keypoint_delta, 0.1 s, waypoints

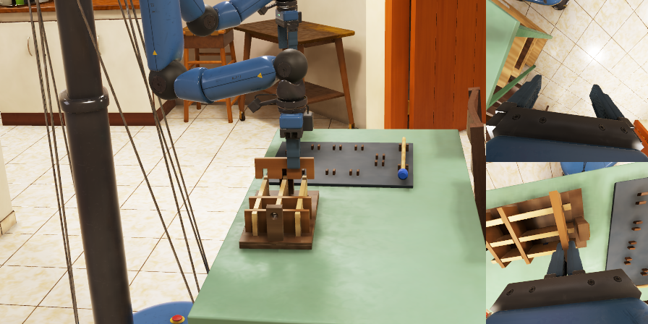R 83 597 1628, 0 100 0, 15 0 99, 9. L 118 498 2441, 0 100 0, -25 0 97, 94. Base. Camera 705, -2 34 94, 100 6 0

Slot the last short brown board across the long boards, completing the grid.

R500521500500500509497500491 L500500500 B500500500
